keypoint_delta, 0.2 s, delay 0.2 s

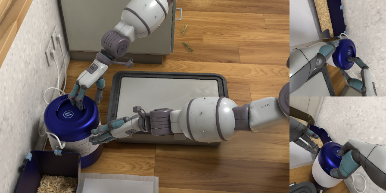R -228 1146 1067, -17 96 -21, -74 -27 -62, 52, tips 28 20 154, 28 93 155, 5 93 152. L -144 1125 1004, -54 10 84, 56 -71 44, 35, tips 72 -128 91, 37 -177 119, 6 -190 126. Camera 1396, 0 72 69, 100 1 0

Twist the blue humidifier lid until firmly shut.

R503503498490496490513504507t491543487i501469491m501488498 L500499500t500500500i500500500m500500500
